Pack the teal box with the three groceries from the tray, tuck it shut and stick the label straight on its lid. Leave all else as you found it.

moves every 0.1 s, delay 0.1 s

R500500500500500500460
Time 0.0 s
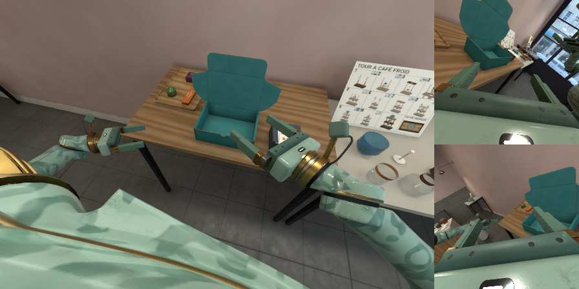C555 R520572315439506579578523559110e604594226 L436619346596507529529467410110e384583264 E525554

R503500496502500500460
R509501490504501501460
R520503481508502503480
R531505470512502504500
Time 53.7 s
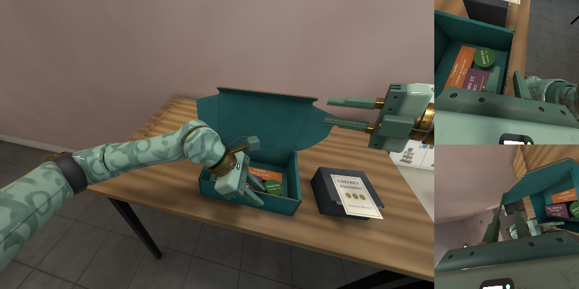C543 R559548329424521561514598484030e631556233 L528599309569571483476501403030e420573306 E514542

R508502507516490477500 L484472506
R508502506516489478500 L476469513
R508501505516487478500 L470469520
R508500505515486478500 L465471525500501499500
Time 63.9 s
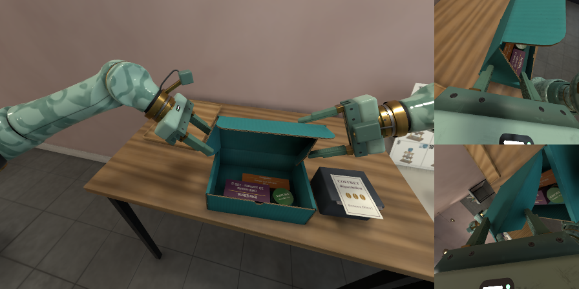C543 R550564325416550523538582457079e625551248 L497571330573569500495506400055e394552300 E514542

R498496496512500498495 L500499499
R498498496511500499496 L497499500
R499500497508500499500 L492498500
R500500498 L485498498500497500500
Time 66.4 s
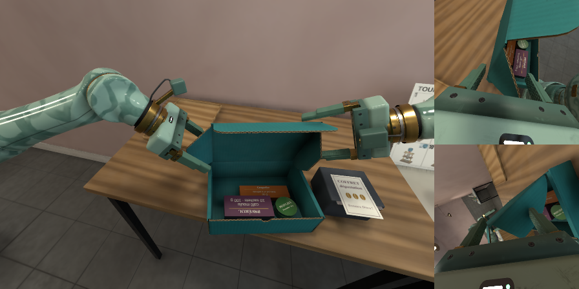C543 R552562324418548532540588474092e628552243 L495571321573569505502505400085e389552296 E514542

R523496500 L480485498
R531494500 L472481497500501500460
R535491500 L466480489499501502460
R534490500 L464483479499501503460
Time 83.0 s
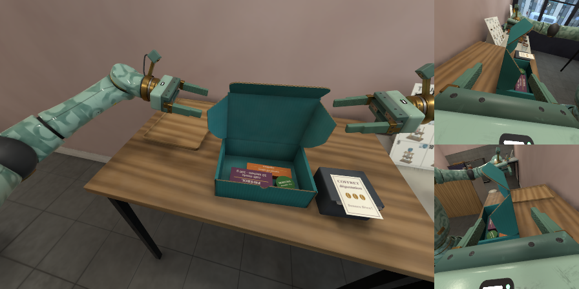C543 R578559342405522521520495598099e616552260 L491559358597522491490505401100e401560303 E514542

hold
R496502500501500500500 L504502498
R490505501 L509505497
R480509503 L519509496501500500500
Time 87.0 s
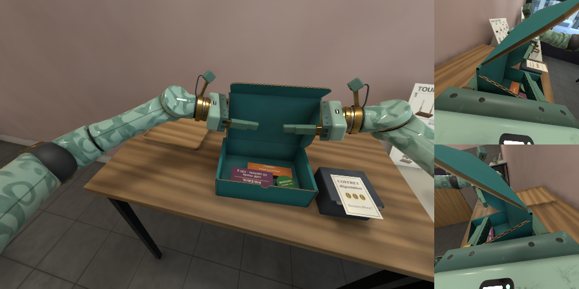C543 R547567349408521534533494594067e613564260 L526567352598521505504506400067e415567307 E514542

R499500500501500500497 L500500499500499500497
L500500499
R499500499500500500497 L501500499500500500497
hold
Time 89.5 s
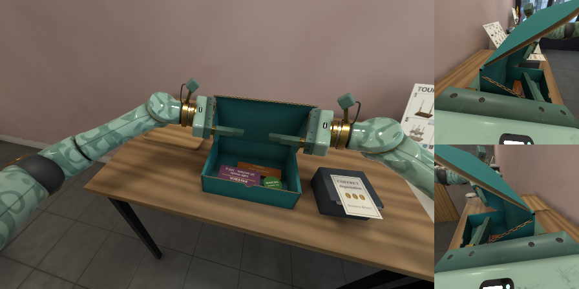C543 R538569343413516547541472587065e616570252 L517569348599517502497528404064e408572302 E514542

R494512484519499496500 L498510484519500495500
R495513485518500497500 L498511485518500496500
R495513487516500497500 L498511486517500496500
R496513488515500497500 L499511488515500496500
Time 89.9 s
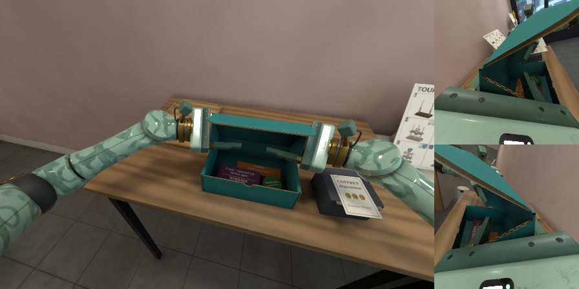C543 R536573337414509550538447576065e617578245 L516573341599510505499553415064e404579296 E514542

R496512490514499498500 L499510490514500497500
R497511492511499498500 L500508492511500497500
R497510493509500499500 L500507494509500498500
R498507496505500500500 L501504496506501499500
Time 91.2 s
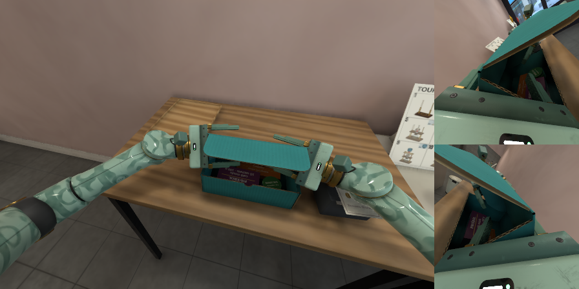C543 R535579332414501550534427559065e613587239 L515579336600502506503573432086e404588288 E514542

R499503497499498499500 L486498498
R500504497498497497500 L473497496
R500504496498496496500 L462496495
R500503497498497497500 L455495494499500501500e466486481
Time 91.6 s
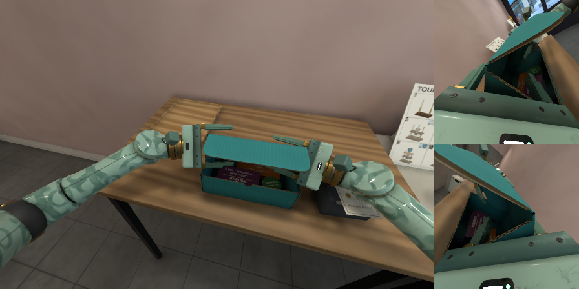C543 R535579331412504548530426560065e614586239 L508579335600502506503573432086e399587285 E514542

R500503498499498498500 L454493494497500503500e465478482
R500502498499498499500 L461485497490500510500
L471478499483501517521
L483476499480501522500
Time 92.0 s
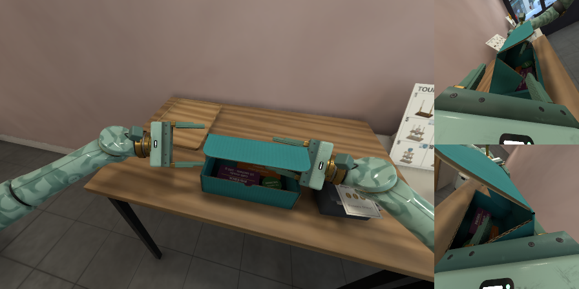C543 R535580330411508544524425562064e615584240 L490575333599510506498568427086e385577279 E514542

L492477497480500523500
L503477493480499523500
L514480489479499523500
L526483487480499523500
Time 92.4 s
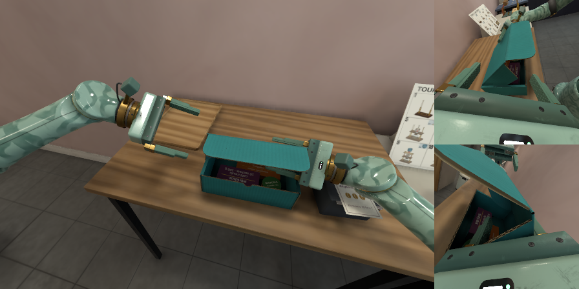C543 R535580330411508544524425562064e615584241 L486565332591542499480540410107e383559287 E514542

L535487488480499523500
L544495491480499522500
L550503494481499521500
L552510497483499519500
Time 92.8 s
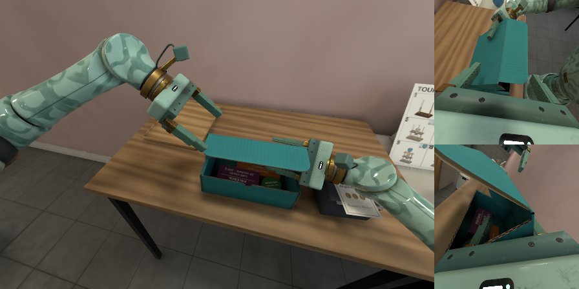C543 R535580330411508544524426562064e615584241 L498559328575564485475507404107e401550305 E514542

L549514498485499516497
L533518497492500510500
L516520495499500503497
L504516497508500498500
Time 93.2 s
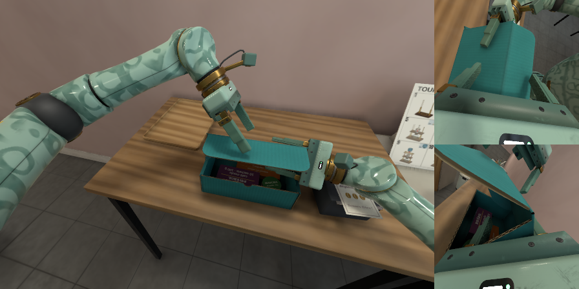C543 R535580330411508544524426562064e615584241 L519564326557576468478477405104e426545315 E514542

L501511499516500495497
L500508501520500495500
L501507502520500495497
L501507503520500495500
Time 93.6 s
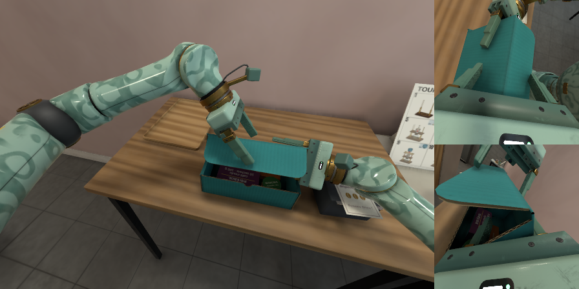C543 R535580330411508544524425562064e615584241 L521571326559579483477496403099e423548314 E514542

L501507504519500495497
L501506505518500495500
L501504505517500496497
L501503503513500497500
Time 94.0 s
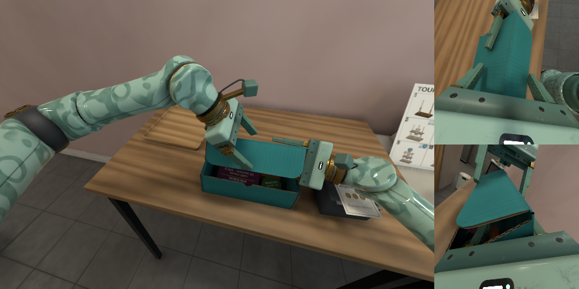C543 R535580330410508544524425562064e615584241 L522574327565576505478525406093e417550312 E514542

L501502502508500498497
hold
L500500501501500500497
hold
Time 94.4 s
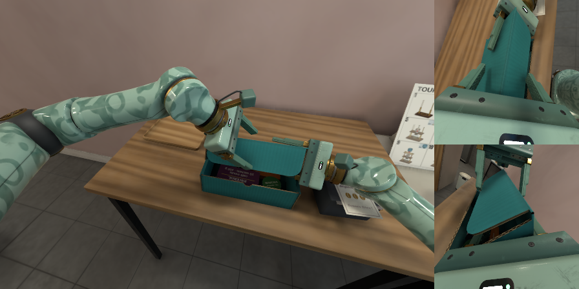C543 R535580330411508544524425562064e615584241 L522575328567573515479538410087e415551312 E514542

L500500501501500500497
hold
L500500500500500500497
hold
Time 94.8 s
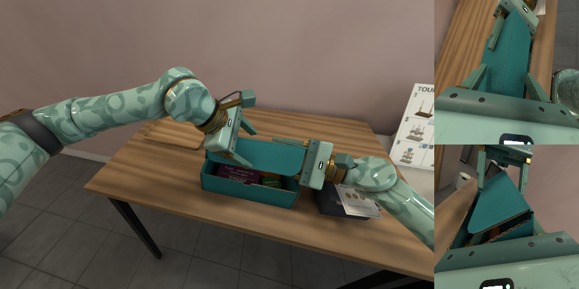C543 R535580330411508544524426562064e615584241 L522575328567573515479538410082e415551312 E514542

L501499500501500500497
hold
L500500500500500500497
L500500500
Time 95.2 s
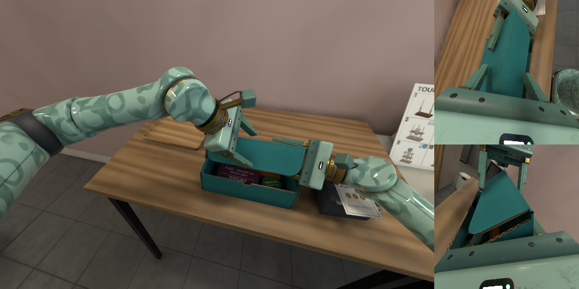C543 R535580330411508544524426562064e615584241 L522575328567573515479538410077e416551312 E514542

L500500501500499500497
hold
L500499500501500500497
hold
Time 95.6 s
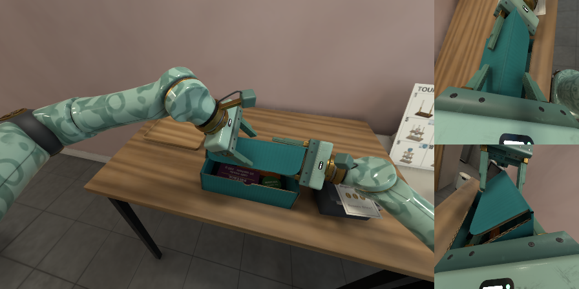C543 R535580330411508544524426562064e615584241 L522575328567573515479538410071e416551312 E514542

L501500501501500499497
L501500501500500500503
L500500501499501500500
L500501501499502500500
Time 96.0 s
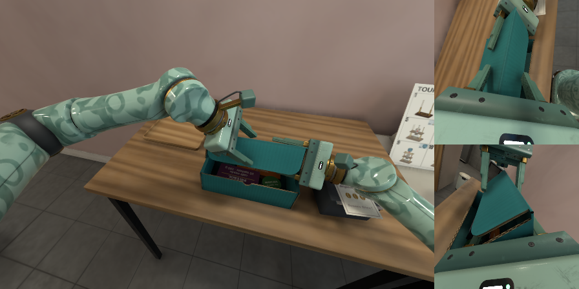C543 R535580330411508544524426562064e615584241 L522575328567573515479538410066e416551312 E514542

L500501502500502500493
L500501503502501500500
hold
L500500501501500500507
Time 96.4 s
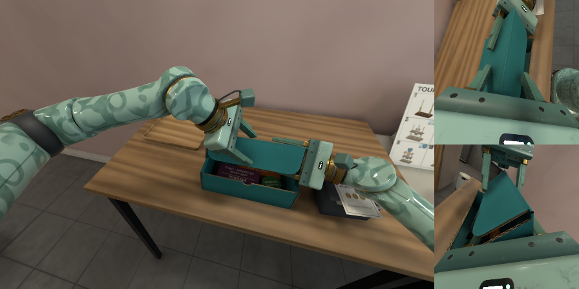C543 R535580330411508544524426562064e615584241 L522575329567573513477538410066e415551312 E514542

L499499500498500501500
L499499499495500501512
L499498498491500503500
L499497497485500504507
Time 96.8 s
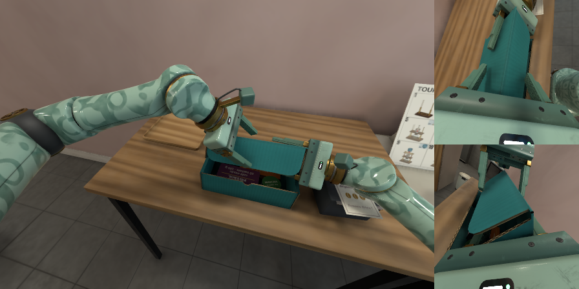C543 R535580330411508544524426562064e615584241 L522575329567574511477534409082e416551312 E514542

L499494496481499505500
L499493495479500506500
L499493496480500506500
L500494497482500505500
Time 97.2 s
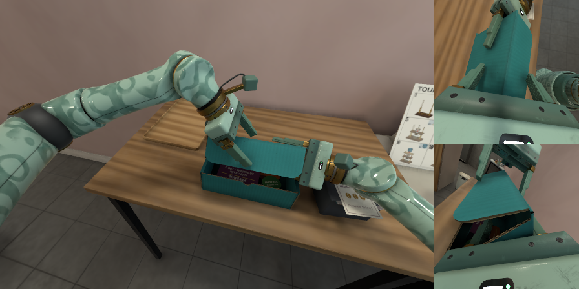C543 R535580330411508544524426562064e615584241 L521573327561579490475507403089e420548314 E514542

L500495498487500503500
L500496498492500502500
L499498498496500501500
hold
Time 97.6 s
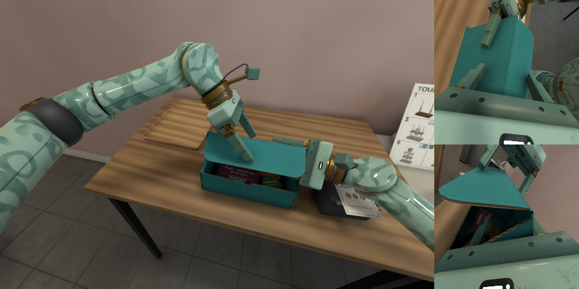C543 R535580330411508544524426562064e615584241 L521571326557578474475486404090e425547315 E514542

hold
hold
R500500499499500501522
hold
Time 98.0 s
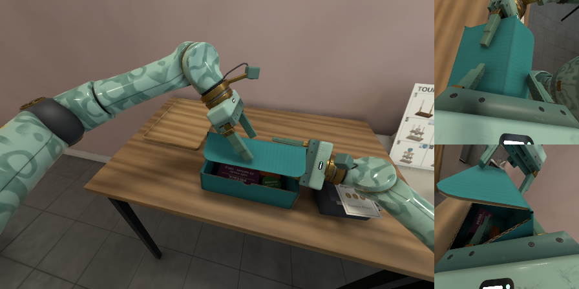C543 R535580330411508544524425562064e615584241 L521570326557578473475485404090e425547315 E514542

hold
hold
R503499498
R508498495
R517496490
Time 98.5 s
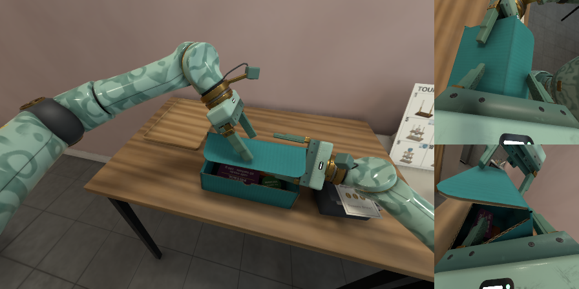C543 R536580330411508544524426563086e615584240 L521571326557578473475485404090e425547315 E514542

R528493483
R536491478
R541490476
R538486484493501501500
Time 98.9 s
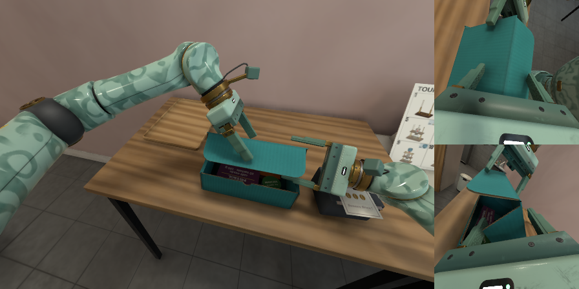C543 R544578325411508544525426563086e621581231 L521571326557578473475485404089e425547315 E514542

R529479503480503502500
R520475519470504503500 L500501499500500500497
R513476527466506504500 L499502499501500500500
R506481530465508503464 L498504498503500500500
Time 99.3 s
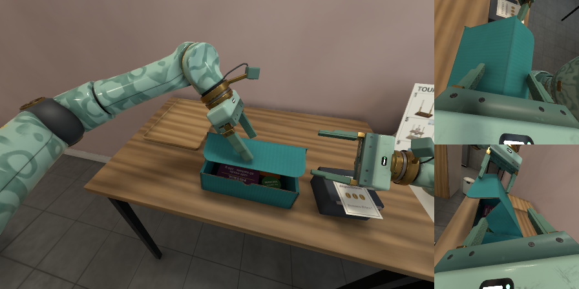C543 R559571322412515545528440575086e627571230 L521571326557578473475485404089e425547315 E514542

R498490532465510502500 L497507496505500499500
R489500534465512501500 L497509495507500498500
R481510535466513500500 L496510495507500498500
R475517535468515499500 L497508495506500498500
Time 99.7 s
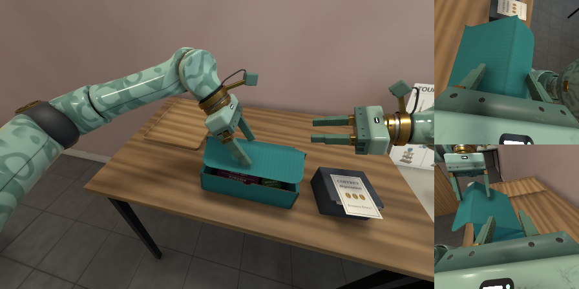C543 R559566337417536542542493590050e624560246 L520573325558579480475493403087e422548314 E514542

R472523533469518497500 L498505496504500499500
R471525530471520496500 L499503497
R472526526473522496500e471482533
R474527523475523495500 L499501499500500500500
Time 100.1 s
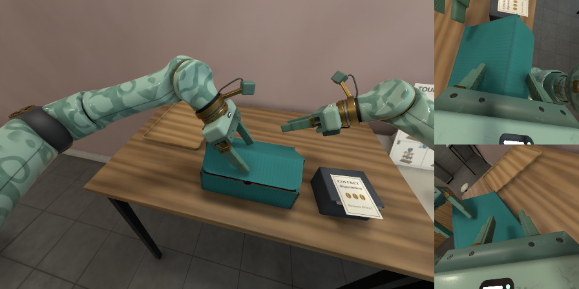C543 R548574352428558539563530572050e613553263 L519576323560579485475500403087e419550313 E514542

R475526520477523494500
R476525518478523494500
R476525516479524494500
R477525514480524493500
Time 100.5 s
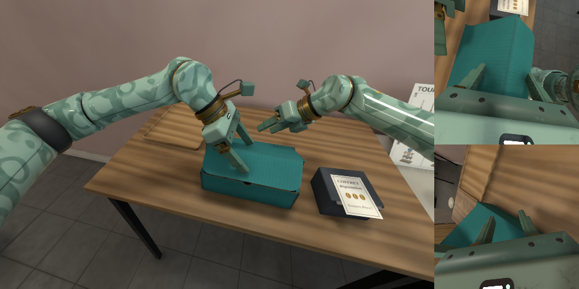C543 R539584360444574537582543538050e599546276 L519576323560579485475500403087e419550313 E514542

R479524512482522493500
R482519510485519494500
R487513506489513496500
R492508503494508498500
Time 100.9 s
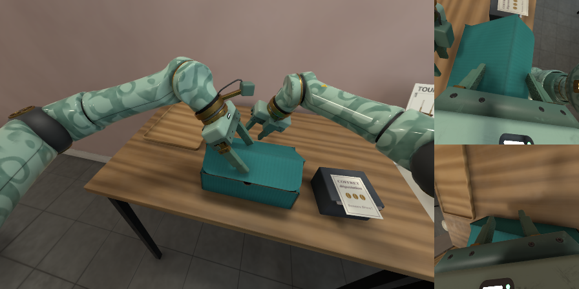C543 R529595367464589528592539492050e577543285 L519576323560579485475500403087e419550313 E514542

R496504501498503499500
hold
R500499499
hold
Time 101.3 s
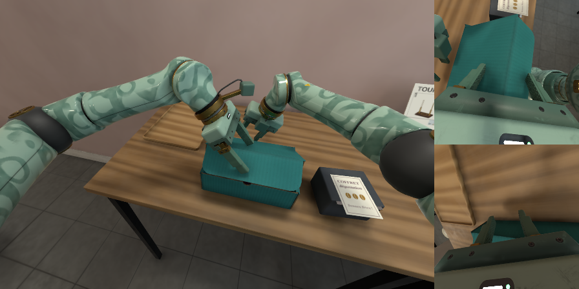C543 R527598368468591525591537483050e570543286 L519576323560579485475500403087e419550313 E514542

hold
R498504494 L500500498
R496508489 L499501498501500500497
R496507487500501500500 L500502499503500499500
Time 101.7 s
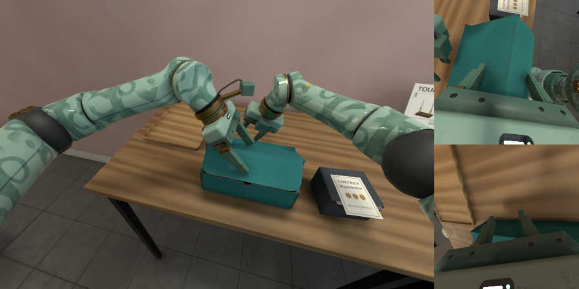C543 R527598367468591525591537483050e572544286 L519576323560579485475500403087e419550313 E514542

R496505488 L500503499505501499493
R498503492 L500505500509500498500
L500507501514500496491
R499500498 L500507502517500495500
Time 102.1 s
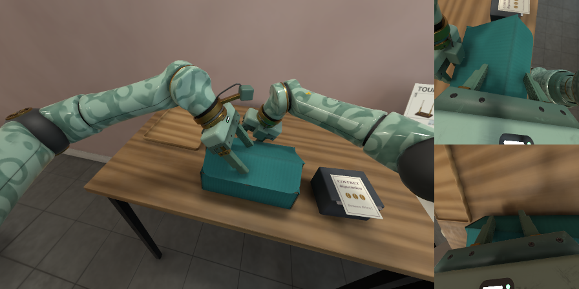C543 R525600363468591525591537483050e577545285 L519578323561579492475509404077e417551312 E514542

L501506502518500495491
L501506503518500495500
L502505504518500495500
L502505504518500496500
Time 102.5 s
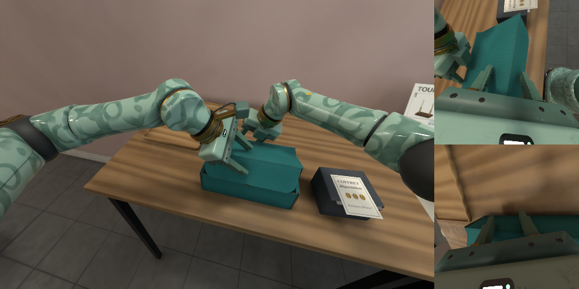C543 R525601362468591525591537483050e577545285 L519580324567574511477535409060e412554310 E514542

L502505505516499496500
L502506507512499497500
L502507508508499498500
L501503504505500499500
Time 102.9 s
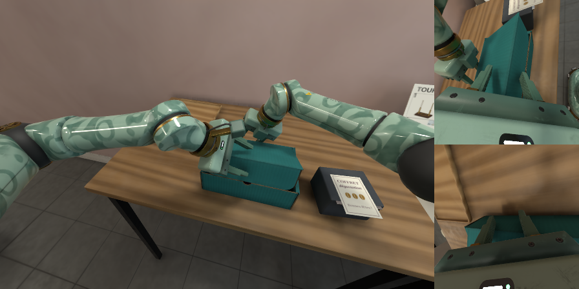C542 R525601363468591525591537483050e577545285 L520582325571566526479555419060e410556309 E514542

L500500501
hold
hold
L500502501498500501494
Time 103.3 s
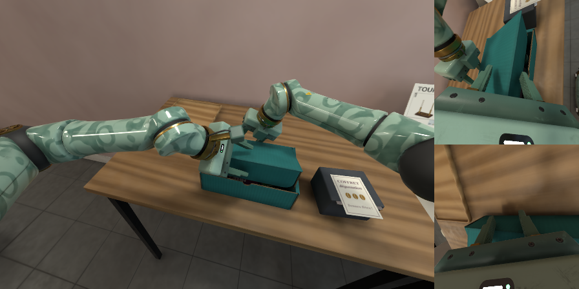C543 R525601362468591525591537483050e577545285 L520582326571564528479558421060e409557308 E514542

L499505499495500502489
L498508496489500503500
L497511493484500505496
L496511491480500506500
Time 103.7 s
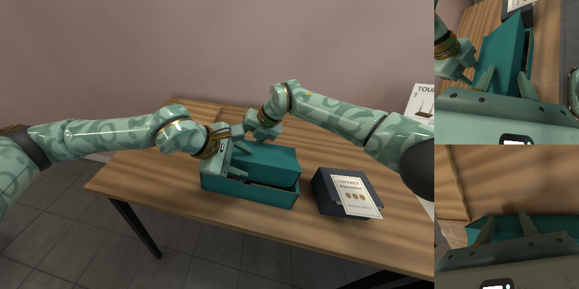C543 R525601362468591525591537483050e577545285 L519584325570568523478551417050e410557308 E514542

L496508489477500507494
L497506491476500507500
L499505494477500507500
L500503496485500505500
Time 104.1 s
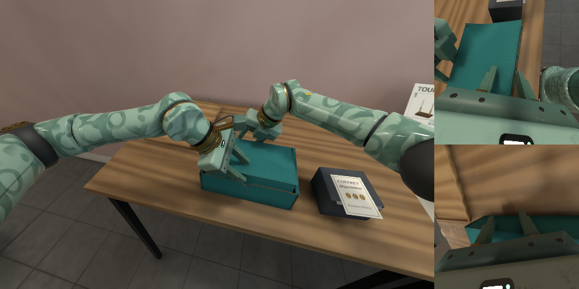C543 R525601362468591525591537483050e577545285 L518588321564577500474521406042e413556310 E514542

hold
hold
L500499499
hold
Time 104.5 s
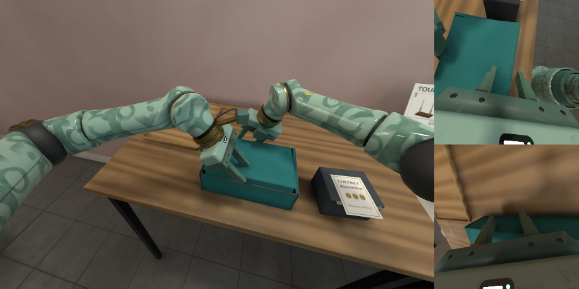C543 R525601362468591525591537483050e577545285 L518588320561579490474507404042e415556310 E514542

hold
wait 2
L500501500498500500500
L500503500494500501503
L500506500489500503500
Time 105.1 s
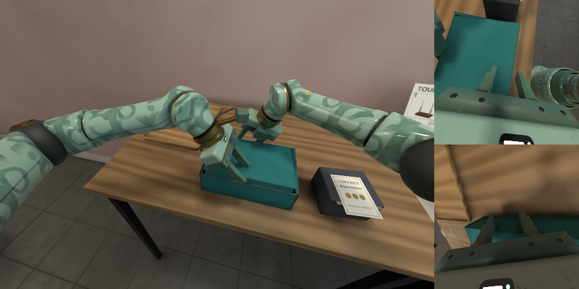C543 R525601362468591525591537483050e577545285 L518589320561579488474505404042e415556311 E514542

L500508500485500504500
L501508500485500504500
L501507500487500504500
L500505500491500503500
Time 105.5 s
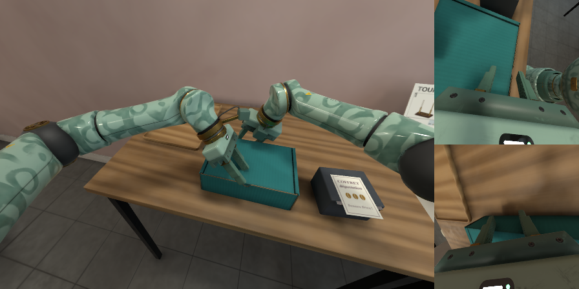C543 R525601362468591525591537483050e577545285 L518591320557578473474486404045e419557312 E514542

L500505499495500502500
L500506499497500502500
hold
hold
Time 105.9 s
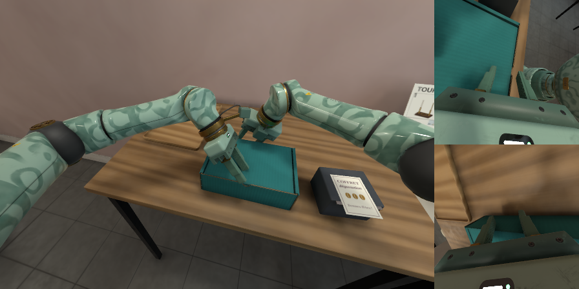C542 R525601362468591525591537483050e577545285 L518591321555576466474477406044e422558312 E514542

hold
Re500506500
Re500512499
Re500515499
R499500500e499516499
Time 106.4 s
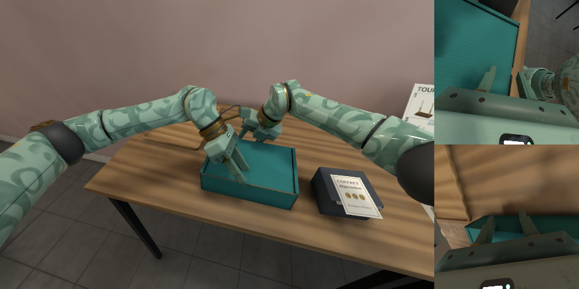C542 R525601362468591525591537483050e577547285 L518591321555576466474477406044e422557312 E514542

R499500500e498513499
hold
hold
hold
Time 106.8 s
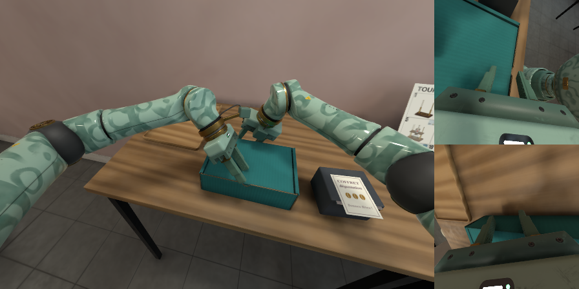C542 R525601362468591525591537483050e577552284 L518591321555576466474477406044e422557312 E514542

R501494502 L500503499
R503485503500500502482 L499498500499499501460
R509472495498502510500 L497490506501498500460
R516463484497504519500 L494483513503497498467
